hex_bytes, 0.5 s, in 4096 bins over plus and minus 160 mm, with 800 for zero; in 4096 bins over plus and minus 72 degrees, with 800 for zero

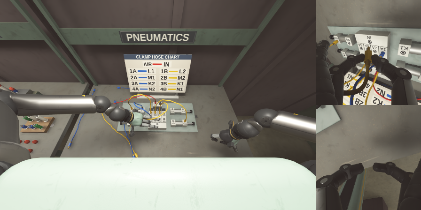R 373 673 162, -8 100 0, 94 8 -33, 15, tips 0 -17 129, 23 101 130, 0 15 130, -23 102 129. L -76 636 270, 49 85 16, -86 45 23, 8, tips 0 13 143, 23 -79 145, 0 -12 145, -23 -87 141. Base. Head 0 57. Camera 817, 0 84 54, 100 0 0

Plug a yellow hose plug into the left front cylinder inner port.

80181B7F87D68087F4E0680080080080080080080080080080080080070AA856F97DF8C3BD6FFF800800800800800800800800800800800800800800800800800
